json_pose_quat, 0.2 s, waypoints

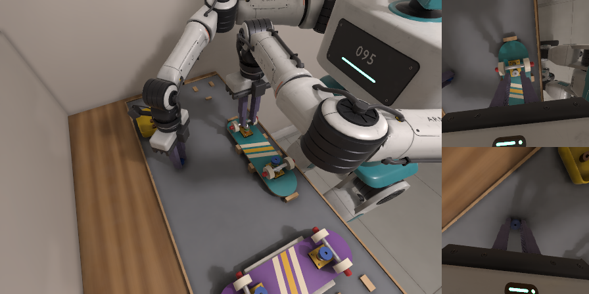R 567 -111 26, 1 0 -100, -62 -78 0, 24. L 333 -132 103, 0 0 -100, -100 -10 0, 25. Base. Camera 564 297 588, -19 -58 -79, -94 34 -2
{"right": {"position": [0.567, -0.111, 0.026], "rotation": [0.001, 0.944, -0.331, 0.003], "gripper": 0.024}, "left": {"position": [0.333, -0.132, 0.103], "rotation": [0.001, -0.740, 0.672, -0.001], "gripper": 0.025}, "base": [0.000, 0.000, 0.000]}

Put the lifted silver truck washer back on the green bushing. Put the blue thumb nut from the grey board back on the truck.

{"right": {"gripper": 0.000}, "left": {"position": [0.331, -0.116, 0.126], "gripper": 0.065}}
